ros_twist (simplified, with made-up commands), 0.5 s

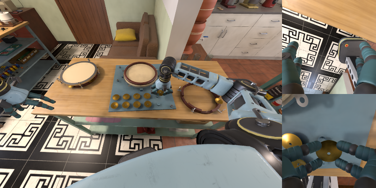R 430 -252 44, 0 0 -100, -27 -96 0, 23, tips 19 -19 109, 19 20 109, -19 19 109, -19 -20 109. L 461 387 153, 0 0 -100, 0 -100 0, 112, tips 19 66 131, 19 -66 131, -19 -66 131, -19 66 131. Base. Head -18 54. Camera 123 -21 550, 55 -18 -82, -30 -95 0

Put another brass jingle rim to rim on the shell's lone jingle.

right_twist: {linear: {x: -0.106, y: -0.246, z: 0.036}, angular: {x: 0.01, y: 0.00, z: -0.26}}
right_gripper: {position: 0.008}
right_thumb: {thumb_x: 0.000, thumb_y: 0.000, thumb_z: 0.000}
right_index: {index_x: 0.000, index_y: 0.000, index_z: 0.000}
right_middle: {middle_x: 0.000, middle_y: 0.000, middle_z: 0.000}
right_ring: {ring_x: 0.000, ring_y: 0.000, ring_z: 0.000}
left_twist: {linear: {x: -0.001, y: -0.002, z: 0.001}, angular: {x: 0.00, y: 0.00, z: 0.00}}
left_gripper: {position: 0.112}
left_thumb: {thumb_x: 0.000, thumb_y: 0.000, thumb_z: 0.000}
left_index: {index_x: 0.000, index_y: 0.000, index_z: 0.000}
left_middle: {middle_x: 0.000, middle_y: 0.000, middle_z: 0.000}
left_ring: {ring_x: 0.000, ring_y: 0.000, ring_z: 0.000}
cmd_vel: {linear: {x: 0.000, y: 0.000}, angular: {z: 0.000}}
head: {pan: 0.00, tilt: 0.00}
